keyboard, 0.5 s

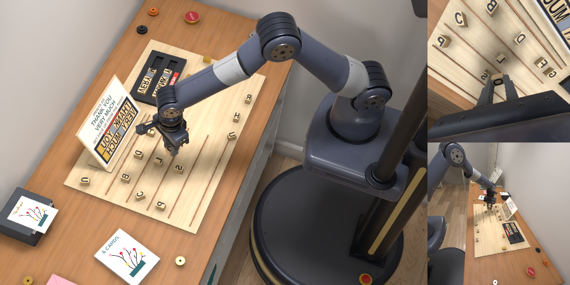R -63 1532 979, 0 100 -1, -62 0 78, 24. Base. Camera 1617, 3 84 55, 100 -4 0

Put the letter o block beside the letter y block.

> a7 r1 w145 q15 x9
